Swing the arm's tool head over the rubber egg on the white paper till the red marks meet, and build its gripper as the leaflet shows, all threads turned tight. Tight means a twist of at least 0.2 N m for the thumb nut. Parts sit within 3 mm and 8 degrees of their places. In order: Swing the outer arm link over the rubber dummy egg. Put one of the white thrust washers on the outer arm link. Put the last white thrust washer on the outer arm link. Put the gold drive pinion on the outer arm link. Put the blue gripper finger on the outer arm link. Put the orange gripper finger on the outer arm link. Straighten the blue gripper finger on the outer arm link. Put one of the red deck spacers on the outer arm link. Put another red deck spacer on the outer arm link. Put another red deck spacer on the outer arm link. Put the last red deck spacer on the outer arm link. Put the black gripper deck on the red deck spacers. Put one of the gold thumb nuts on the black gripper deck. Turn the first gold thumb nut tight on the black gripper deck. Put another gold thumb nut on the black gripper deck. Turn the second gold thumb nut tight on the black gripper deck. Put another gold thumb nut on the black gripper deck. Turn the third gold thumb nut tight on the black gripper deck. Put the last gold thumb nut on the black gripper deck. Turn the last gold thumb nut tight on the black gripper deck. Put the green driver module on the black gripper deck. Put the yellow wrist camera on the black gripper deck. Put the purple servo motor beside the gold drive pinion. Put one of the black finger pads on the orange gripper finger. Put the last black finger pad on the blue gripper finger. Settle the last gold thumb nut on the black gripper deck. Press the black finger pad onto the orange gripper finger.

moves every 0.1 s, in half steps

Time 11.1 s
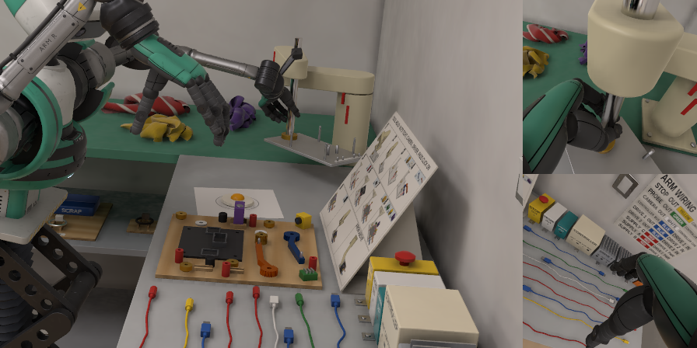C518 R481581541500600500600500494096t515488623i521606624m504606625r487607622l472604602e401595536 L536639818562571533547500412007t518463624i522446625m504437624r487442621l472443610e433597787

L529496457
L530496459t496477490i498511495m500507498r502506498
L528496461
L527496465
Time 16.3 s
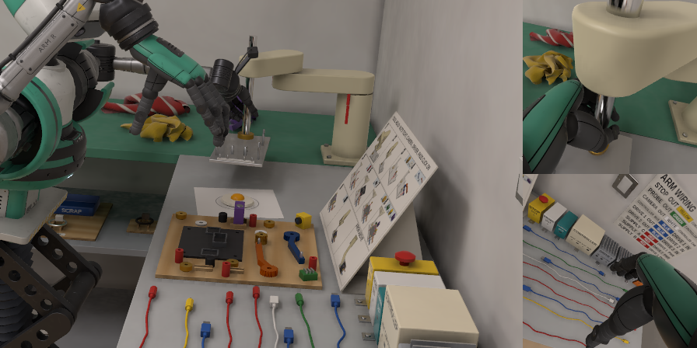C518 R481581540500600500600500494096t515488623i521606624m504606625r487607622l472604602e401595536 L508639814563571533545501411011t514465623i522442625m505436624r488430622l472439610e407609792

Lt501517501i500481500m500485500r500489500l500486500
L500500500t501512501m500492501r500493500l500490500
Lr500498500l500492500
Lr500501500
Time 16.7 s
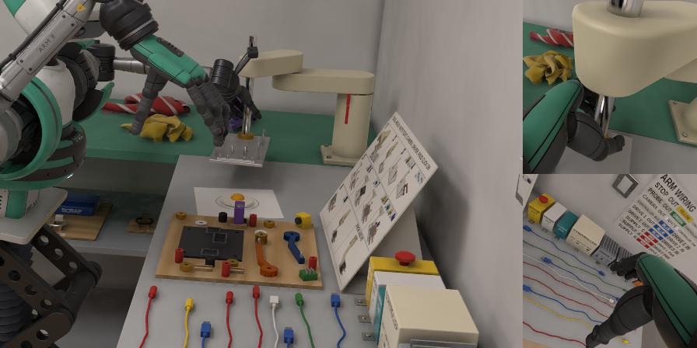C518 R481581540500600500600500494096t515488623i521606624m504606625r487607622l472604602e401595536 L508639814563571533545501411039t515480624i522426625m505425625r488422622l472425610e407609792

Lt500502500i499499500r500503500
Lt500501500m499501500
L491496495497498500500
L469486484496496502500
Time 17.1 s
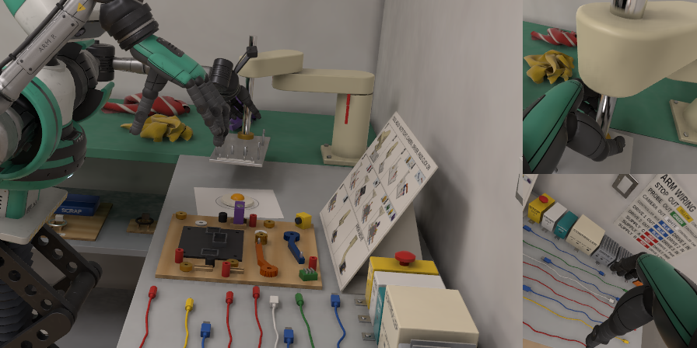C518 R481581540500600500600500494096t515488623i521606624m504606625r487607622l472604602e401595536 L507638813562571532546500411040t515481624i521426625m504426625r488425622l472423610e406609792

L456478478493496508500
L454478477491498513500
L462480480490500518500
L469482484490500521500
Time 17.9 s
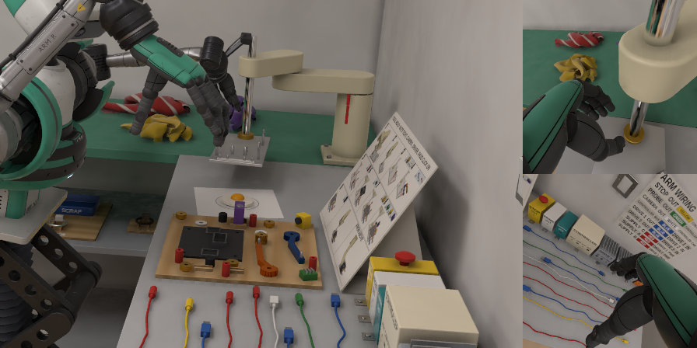C518 R481581540500600500600500494096t515488623i521606624m504606625r487607622l472604602e401595536 L494633806547585525546500411040t515481624i521426625m504426625r488425622l472423610e403610792

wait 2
Li500499501
Lt500507501i499492502m500507497r500505498l500501500
Lt500517502i497481502m501525479r501522488l502513497
Lt500526500i495477500m502528463r502534468l506531484
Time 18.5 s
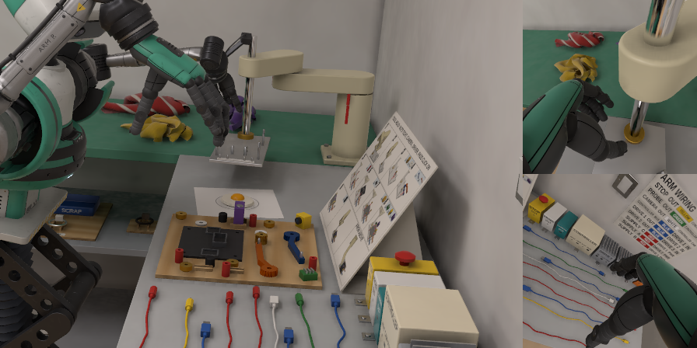C518 R481581540500600500600500494096t515488623i521606624m504606625r487607622l472604602e401595536 L494633806547585525547500411049t515492626i519412627m504443613r488439615l474431608e403610792

L499500502499500502500t500525498i495479497m503521458r502529452l507537462
Li497487497m502506473l504523456
Lm500501486r501502480l501507470
Lm500501494l500499486
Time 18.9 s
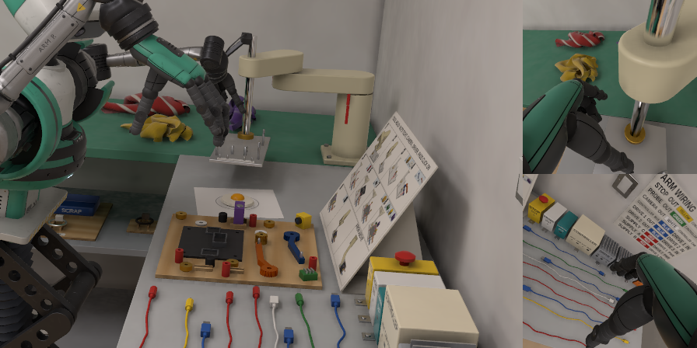C518 R481581540500600500600500494096t515488623i521606624m504606625r487607622l472604602e401595536 L494633806547585524547499412071t515512623i515396624m506455577r490461571l479461564e403610792

Lm500501496r500500498
Lr500499496l500500497
Lr500499496
L501488498t500489502i500505501
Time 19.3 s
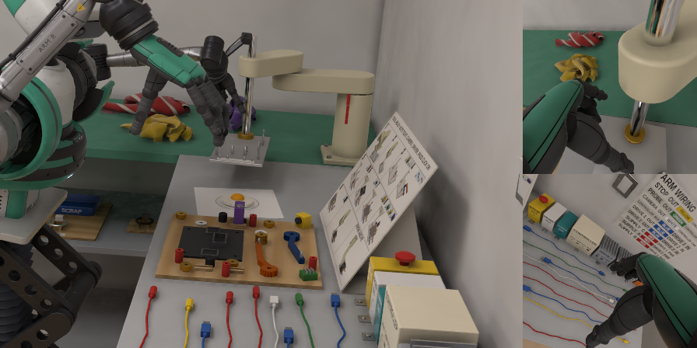C518 R481581540500600500600500494096t515488623i521606624m504606625r487607622l472604602e401595536 L494633806547585524547499411070t515512623i515397625m506456574r490460567l479461560e403610792

L500468497t500484501i500511501
L505464485502504501500t500484498i500512500
L509482468505512504500t500489493i500507499
L518500445505520507500t500490487i500507491
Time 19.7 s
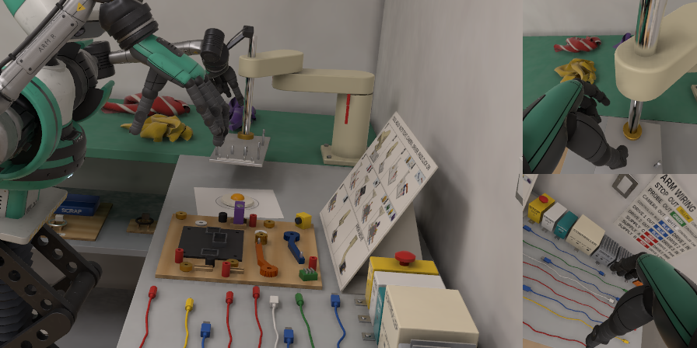C518 R481581540500600500600500494096t515488623i521606624m504606625r487607622l472604602e401595536 L495627801547585523541502409045t515493620i515410625m506456574r490460566l479461560e405609792

L525512424506528508500t501490485i500511483
L531518411507532511500t501489488i501511483
L531522405507536511500t500494494i501510490
L531522405507536511500t500497498i501503497
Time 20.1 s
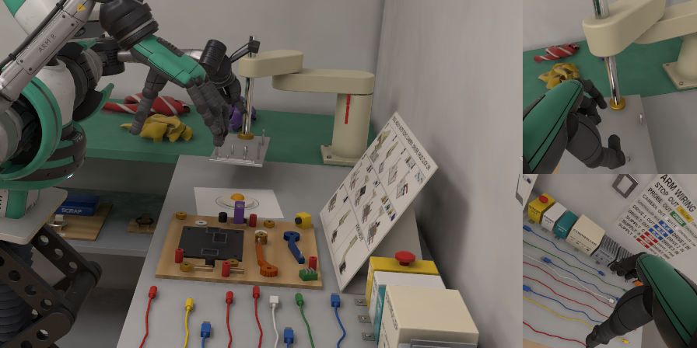C518 R481581540500600500600500494096t515488623i521606624m504606625r487607622l472604602e401595536 L502632782545588517518509402026t516482607i516425608m506456574r490460566l479461560e412605792

L528522406508536512500t500498500i500504500
L528520406508536512500t500496499i500502499r500500499l500500499
L528522406507534511500t500499500i500502500
Re502500501 L525524406507534511500t500499499i500503499e557472483
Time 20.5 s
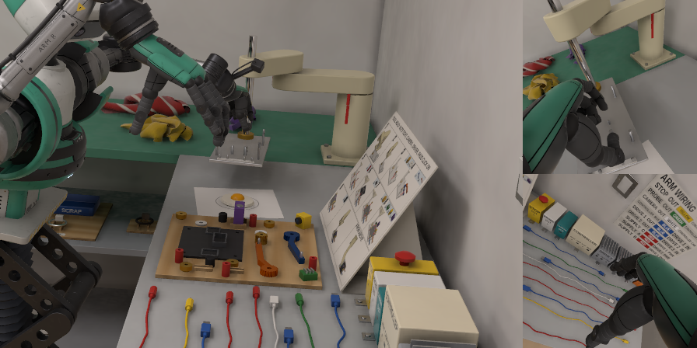C518 R481581540500600500600500494096t515488623i521606624m504606625r487607622l472604602e401595536 L508637762541591511492516402022t516479606i517427607m506456574r490460566l478461559e423601790

L523526406507536511500t501496499i501506498m500500497r500500497l501499498
L523526406505536512500t501500500i500499500m499500500r500500501l501500501
L520532403504534514500m500500501r500500501
L518534402503532515500
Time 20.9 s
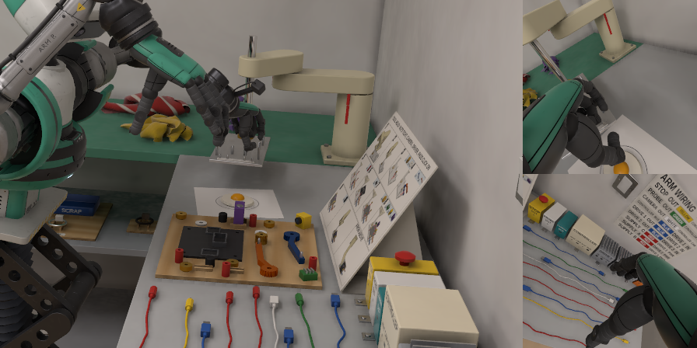C518 R481581540500600500600500494096t515488623i521606624m504606625r487607622l472604602e401595536 L513643741534594506466518408022t517479606i517427607m506456574r490460566l479461560e437596785

L517536401503532518500
L515536400503532518500e569478454
L511538401501532517500
L508538402501532517500
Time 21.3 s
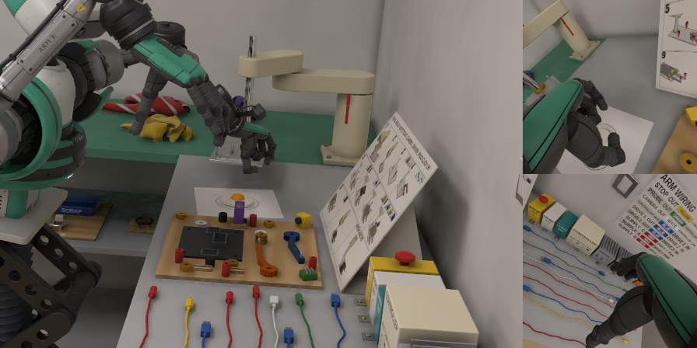C518 R481581540500600500600500494096t515488623i521606624m504606625r487607622l472604602e401595536 L515651720522598502444514419023t517479606i517427607m506456575r490460566l479461560e452592775

L508540402502532520500
L507542400502532520500
L507542400501530517500
L507540406501530517500
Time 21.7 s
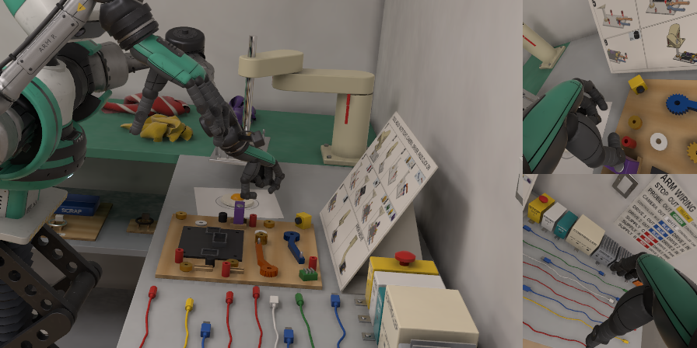C518 R481581540500600500600500494096t515488623i521606624m504606625r487607622l472604602e401595536 L517660699508600500425506434023t517479606i517427607m506456575r490460566l479461560e464592762

L506540416501530517500
L504538437501522511500e528506452
L501536462500512506500
L502526483499504502500
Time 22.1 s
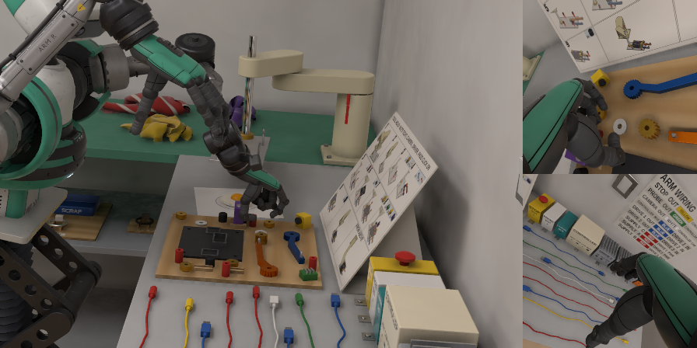C518 R481581540500600500600500494096t515488623i521606624m504606625r487607622l472604602e401595536 L517668687500600501417501444023t517479606i517427607m506456575r490460566l479461560e471594751

hold
hold
L499498502
hold
hold
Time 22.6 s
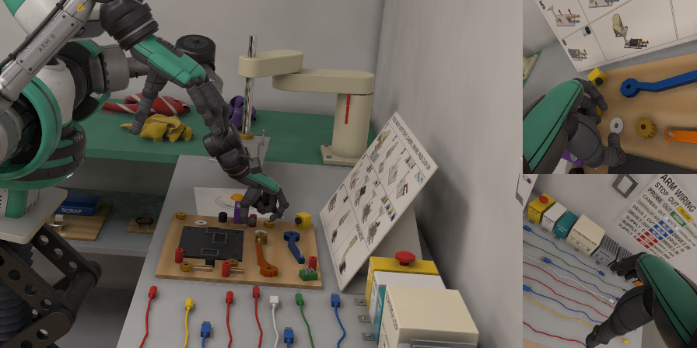C518 R481581540500600500600500494096t515488623i521606624m504606625r487607622l472604602e401595536 L517669686501600500417501444023t517479606i517427607m506456575r490460566l479461560e471595750

L500512506
L501524511502500501500
L499528510
L499524504
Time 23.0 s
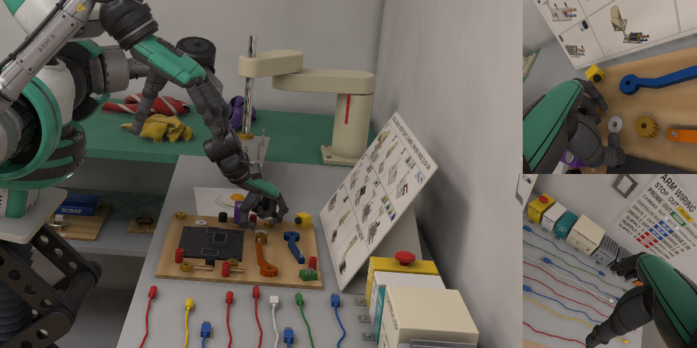C518 R481581540500600500600500494096t515488623i521606624m504606625r487607622l472604602e401595536 L517673688500600501417500444023t517479606i517427607m506456575r490460566l479461560e471597751

L500516500
hold
hold
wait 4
L500502500
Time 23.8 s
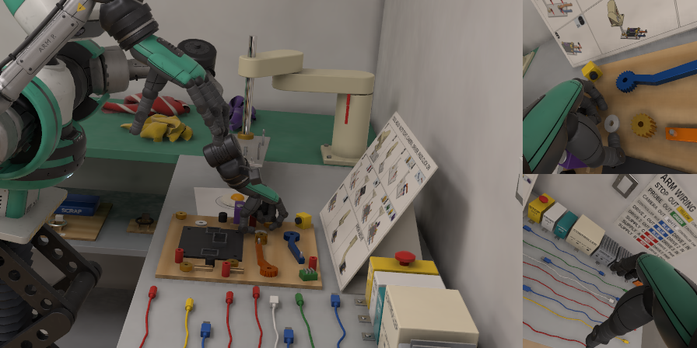C518 R481581540500600500600500494096t515488623i521606624m504606625r487607622l472604602e401595536 L517675688500600501417500444023t517479606i517427607m506456575r490460566l479461560e472598750

hold
L499504502
hold
L500502500
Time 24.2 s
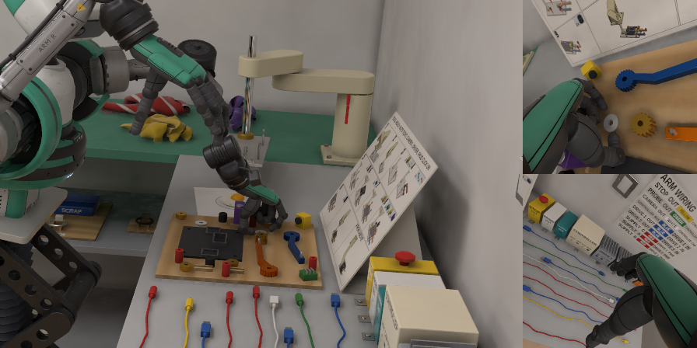C518 R481581540500600500600500494096t515488623i521606624m504606625r487607622l472604602e401595536 L517676688500600501417500444023t517479606i517427607m506456575r490460566l479461560e472598750

L500502500
hold
hold
Lt500495500i500505500
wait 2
Li500505500
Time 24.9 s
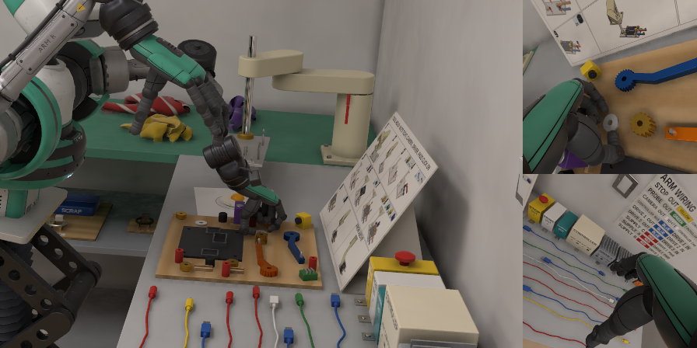C518 R481581540500600500600500494096t515488623i521606624m504606625r487607622l472604602e401595536 L517676688500600500417500444017t517476606i517431607m506456575r490460566l479461560e472598750

Lt500498500
Lt500498500i500505500
Lt501497500i501505500
Lt501496500i501505500
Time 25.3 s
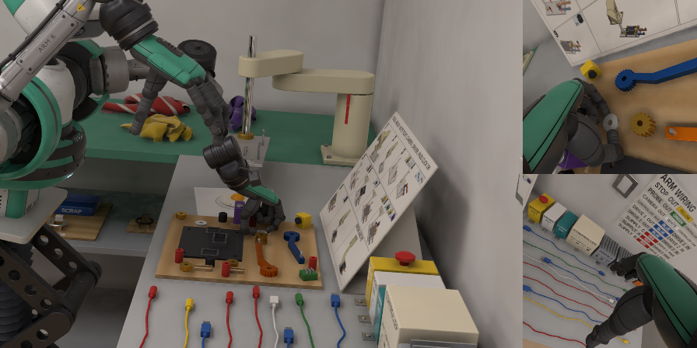C518 R481581540500600500600500494096t515488623i521606624m504606625r487607622l472604602e401595536 L517676688500600501417500444013t517474607i518436608m506456575r490460566l479461560e472598750

Lt501496500i501505500
Lt500499499i500501499m500500499l500500499
Lt500497498i500503498m500500497r500500497l500500498
Ll500500497
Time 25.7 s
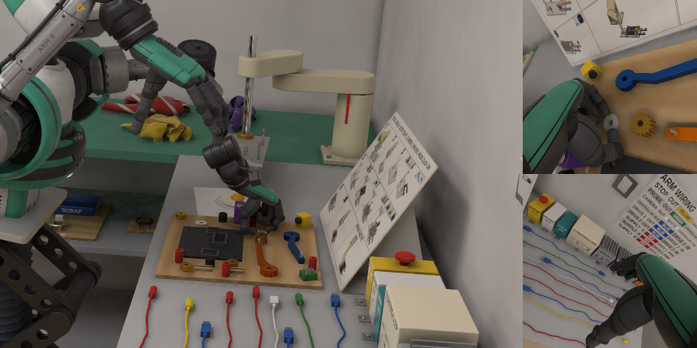C518 R481581540500600500600500494096t515488623i521606624m504606625r487607622l472604602e401595536 L517676688500600501417500444011t517473607i518437608m506456574r490460566l479461559e472598750

Lt500496498i501504498m500500497r500500497
Lm500500497r500500497l501500497
Lm500500497r500500497
Lm500500497r500500497l501499498
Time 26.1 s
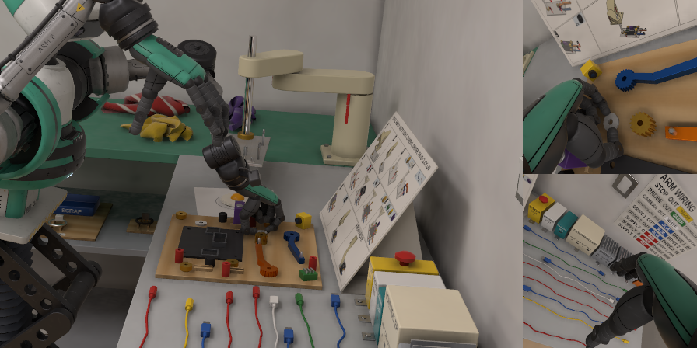C518 R481581540500600500600500494096t515488623i521606624m504606625r487607622l472604602e401595536 L517676688500600501417500444011t517472607i518436608m506456570r490460561l479461556e472598750

Lm500500497r500500497l500499498
L500500500
L500494500m500500497r499499498l500499498
L500488500
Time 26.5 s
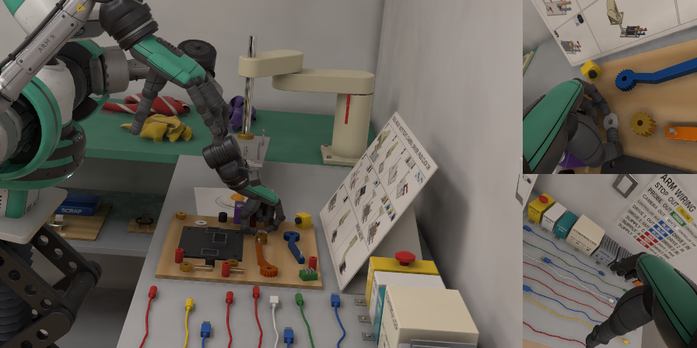C518 R481581540500600500600500494096t515488623i521606624m504606625r487607622l472604602e401595536 L517676688500600501417500444010t517471606i518437608m506456566r490460559l479460553e472598750

L500482500i500505499m500499498l500499499
L500472503r500498499
L500454506
L495444525500498500500t500498499
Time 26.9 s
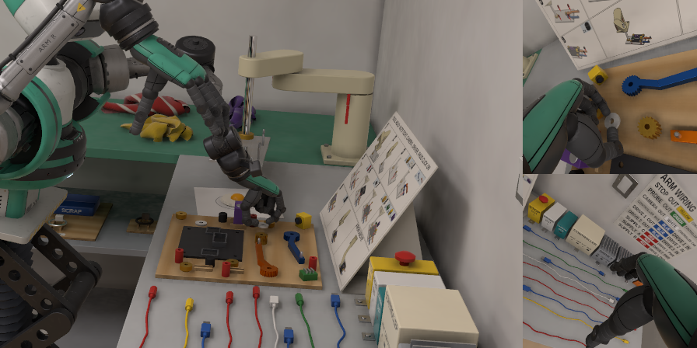C518 R481581540500600500600500494096t515488623i521606624m504606625r487607622l472604602e401595536 L517670689500600501417500444010t518471606i518437609m506455564r490458558l479459552e471595752

L493442554500496500500t500499499i501504498m500500501
L489448580500494500500m500501502r500500501l500501501
L487452595500492500500i501505498r500501502
L485456600502492501500
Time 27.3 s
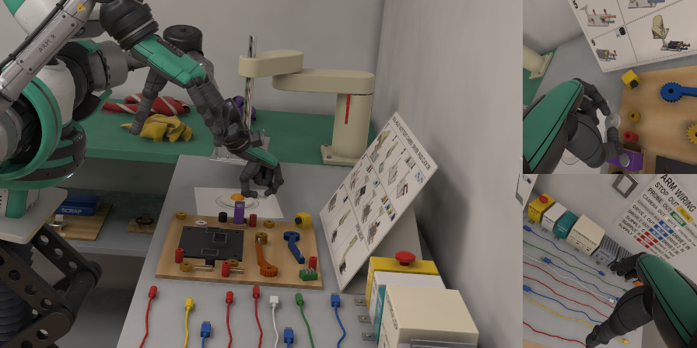C518 R481581540500600500600500494096t515488623i521606624m504606625r487607622l472604602e401595536 L515658704501600500419501441010t518471607i518437608m506456566r490458558l478460553e461591765

L485458600502492501500i501505497
L485460600500492500500t499497499i501506497m500499499r500499499
L487464602500492500500l500499499
L485468603502492501500i501505498
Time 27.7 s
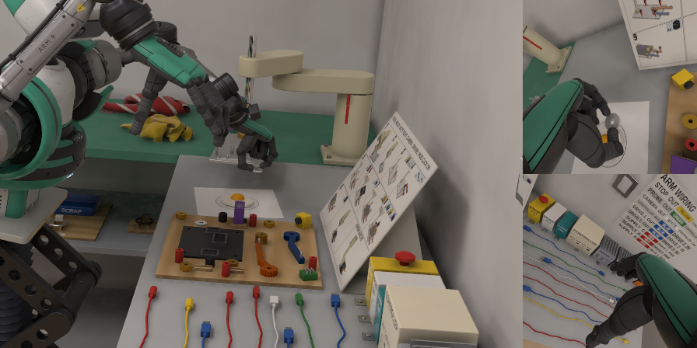C518 R481581540500600500600500494096t515488623i521606624m504606625r487607622l472604602e401595536 L512650725501600500423501436010t517472607i518437608m506455565r490458558l478460553e444593780

L485470606503492500500t500497498m500500499r500500499
L485474606501492498500
L485478606500492500500
L485482606500492500500
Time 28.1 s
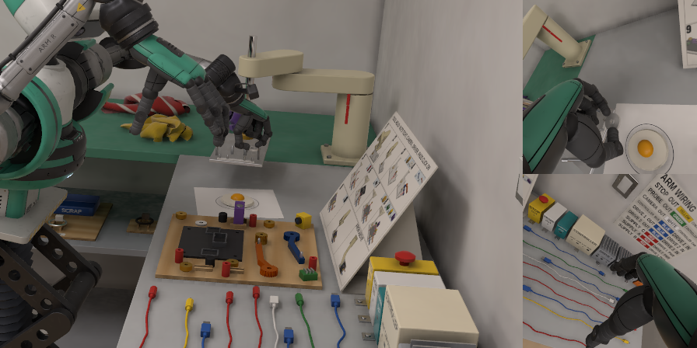C518 R481581540500600500600500494096t515488623i521606624m504606625r487607622l472604602e401595536 L508644748501600500426501432010t518471607i518437608m506455565r490458558l478459552e426599789

L485486606502492501500
L486496596503492500500
L489512577501494498500
L494528553
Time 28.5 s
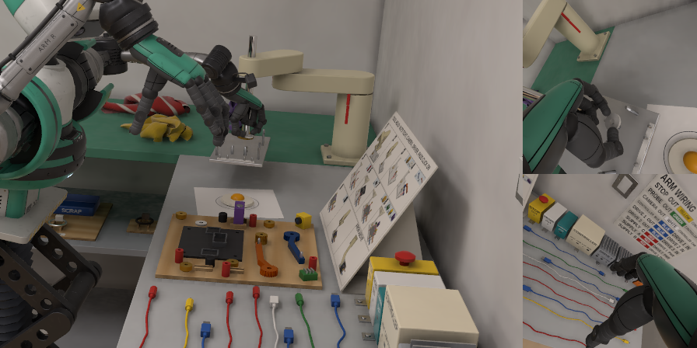C518 R481581540500600500600500494096t515488623i521606624m504606625r487607622l472604602e401595536 L505644768501600500430501429010t518471607i518437608m506456565r490458558l478459552e413605792

L498536527500498500500e482516500
L499530510e491514498
L500516503
L500502500
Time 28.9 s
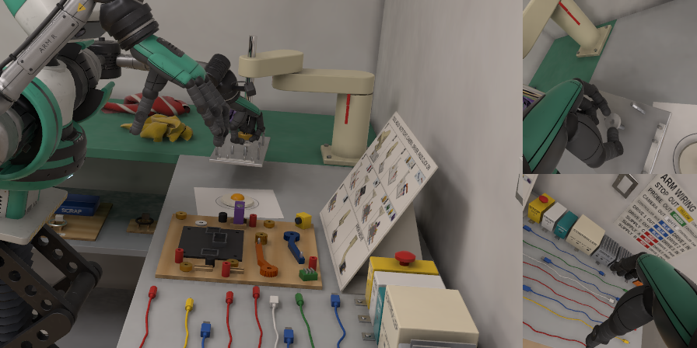C518 R481581540500600500600500494096t515488623i521606624m504606625r487607622l472604602e401595536 L505650772501600500431501428010t518471607i518437608m506456565r490458558l478459552e410607792

hold
hold
hold
L500500500
L498504499
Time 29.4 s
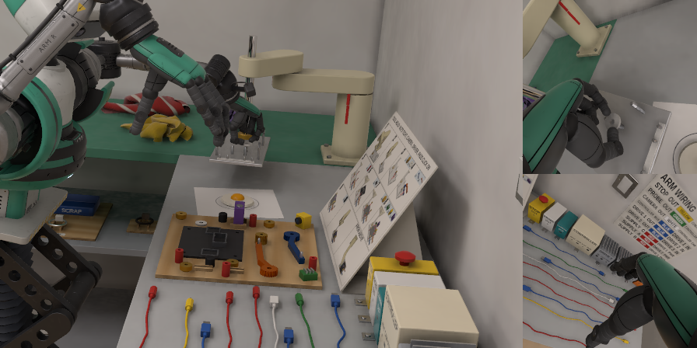C518 R481581540500600500600500494096t515488623i521606624m504606625r487607622l472604602e401595536 L505650772501600501431501428010t518471607i518437608m506456565r490458558l478459552e410607792

L496506499
L497506500
L500506500
L500508500
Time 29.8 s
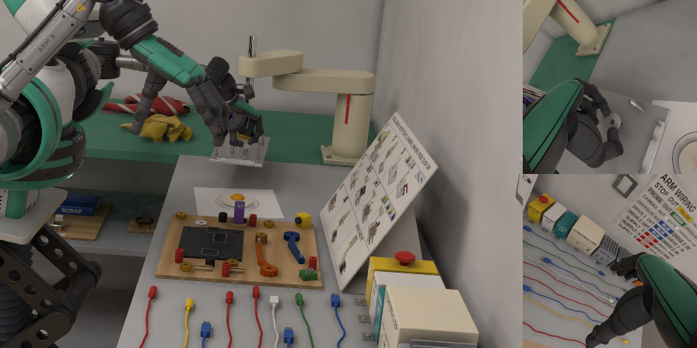C518 R481581540500600500600500494096t515488623i521606624m504606625r487607622l472604602e401595536 L505651771501600500431501428010t518471607i518437608m506456565r490458558l478459552e410608792

L500510500
L500512500
L500512500
L500512500
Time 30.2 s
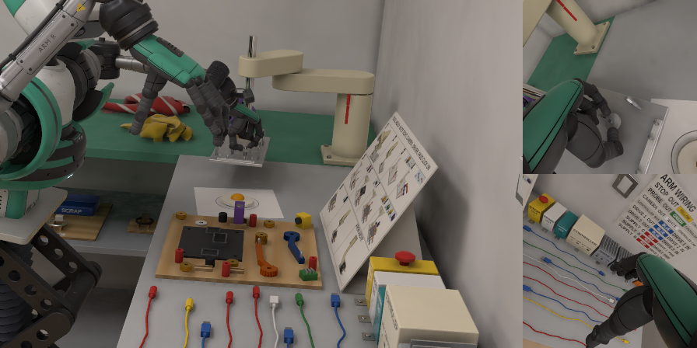C518 R481581540500600500600500494096t515488623i521606624m504606625r487607622l472604602e401595536 L505654771501600501431501428010t518471607i518437608m506456565r490458558l478459552e410608792

L500512500
L500510500
L500510500
L500508500
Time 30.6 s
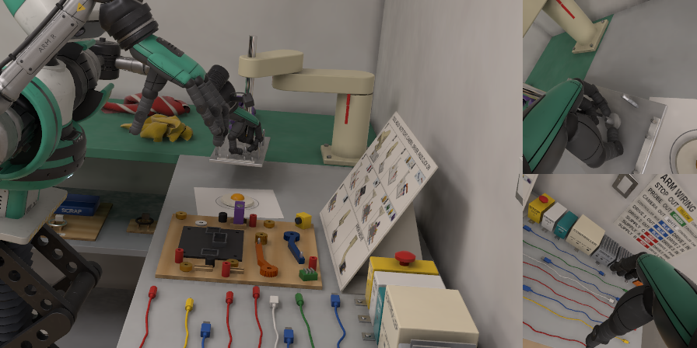C518 R481581540500600500600500494096t515488623i521606624m504606625r487607622l472604602e401595536 L505656771501600500431501428010t518471607i518437608m506456565r490458558l478459552e410608792

L500506500
L500504500
L500504500
hold
L500500500
hold
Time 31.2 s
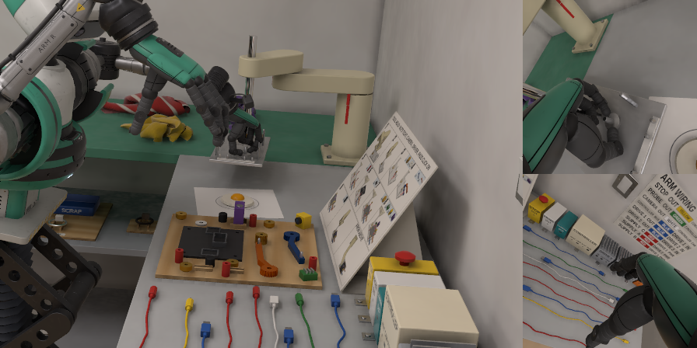C518 R481581540500600500600500494096t515488623i521606624m504606625r487607622l472604602e401595536 L505657771501600501431501428010t518471607i518437608m506456565r490458558l478459552e410608792

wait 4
Li500504499
Lt500499500i500501500
Lt500501500i500499500
Lt500502500i500498500
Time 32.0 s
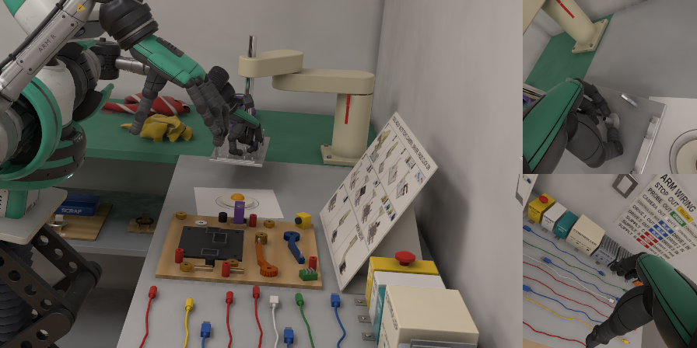C518 R481581540500600500600500494096t515488623i521606624m504606625r487607622l472604602e401595536 L505657771501600501431501428010t518472607i518437608m506456565r490458558l478459552e410608792

Lt500503501i500497500
Lt499505500i499494500m500501502r500500502l500500502
Lt499505500i499493499m500501505r500500503l500500503
Lt499503499m500501507r500501504l501502505
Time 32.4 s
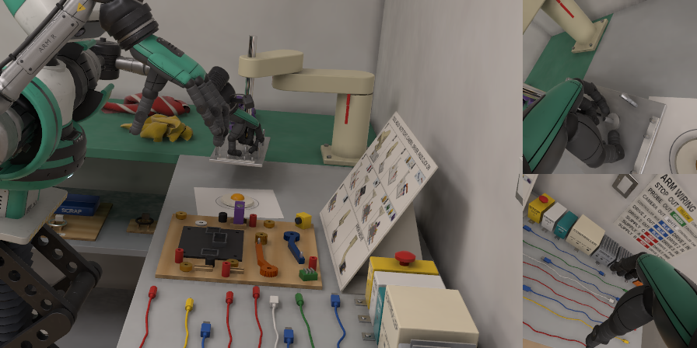C518 R481581540500600500600500494096t515488623i521606624m504606625r487607622l472604602e401595536 L505657771501600501431501428018t517477607i517431608m506456567r490458559l478459554e410608792

Lt500501499m500500506r500500504
Lm500500505r500500502l500500502
L499496502r500500502l500500502
L499480502r500500502
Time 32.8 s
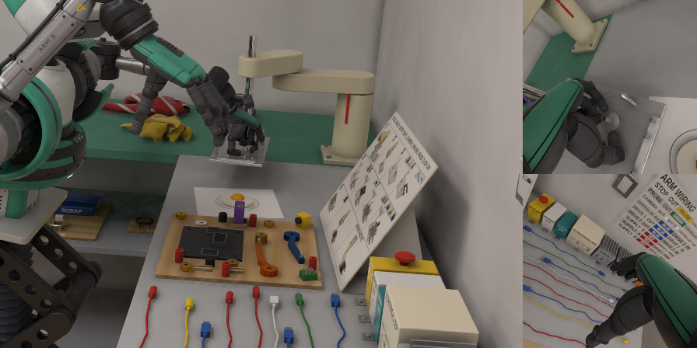C518 R481581540500600500600500494096t515488623i521606624m504606625r487607622l472604602e401595536 L505657772501600501431501428020t517478607i517428607m506457574r490458563l478460558e410608792

L500464500l501501502
L500450500r500501502
L500446500
L500454500
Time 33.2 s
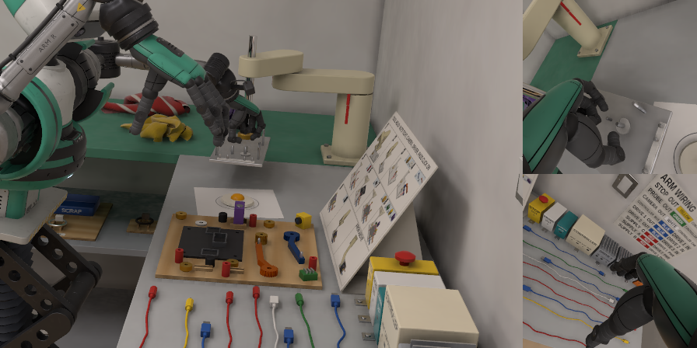C518 R481581540500600500600500494096t515488623i521606624m504606625r487607622l472604602e401595536 L505647772501600500431501428020t517478607i517428607m506457574r490459565l479461560e410607792

L500466500
L500482500
hold
hold
Li500500501
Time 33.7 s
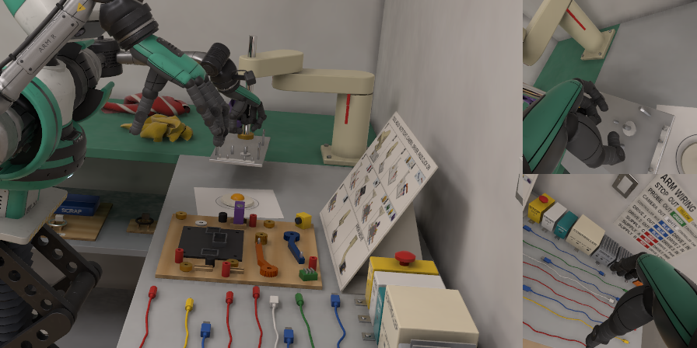C518 R481581540500600500600500494096t515488623i521606624m504606625r487607622l472604602e401595536 L505643772501600500431501428020t517478607i517428607m506457574r490460566l479461560e411606792

Lt501502505i499496507
Lt501512514i498485515
Lt502524517i498473516
Lt500530511i499475509
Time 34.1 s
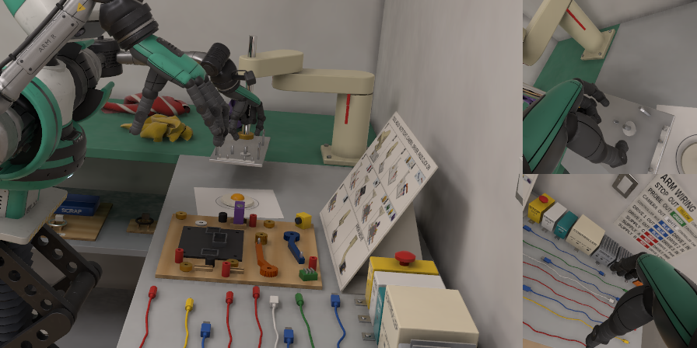C518 R481581540500600500600500494096t515488623i521606624m504606625r487607622l472604602e401595536 L505643772501600500431501428048t519494623i514406625m506457574r490460566l479461560e411606792

Lt498522504i501486502
Li501493498
Lt497505499
hold
